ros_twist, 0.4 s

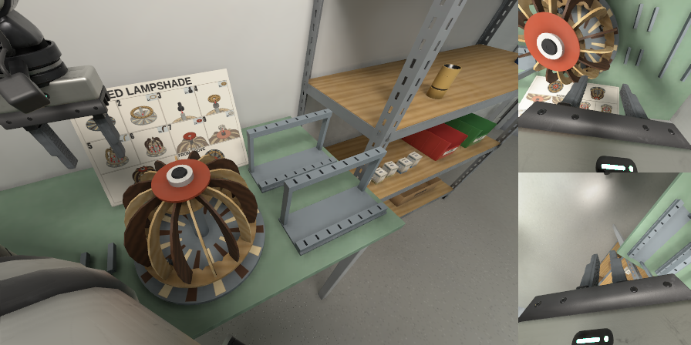R 420 -240 274, 0 0 -100, -13 99 0, 20. L 230 383 279, 0 0 -100, -73 69 0, 60. Base. Head 26 46. Camera 113 35 500, 63 30 -72, 43 -90 0

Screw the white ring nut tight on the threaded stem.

right_twist: {linear: {x: 0.000, y: 0.000, z: 0.000}, angular: {x: 0.00, y: 0.00, z: 0.00}}
right_gripper: {position: 0.020}
left_twist: {linear: {x: -0.054, y: 0.092, z: -0.008}, angular: {x: -0.02, y: -0.01, z: 0.31}}
left_gripper: {position: 0.060}
cmd_vel: {linear: {x: 0.000, y: 0.000}, angular: {z: 0.000}}
head: {pan: 0.00, tilt: 0.00}
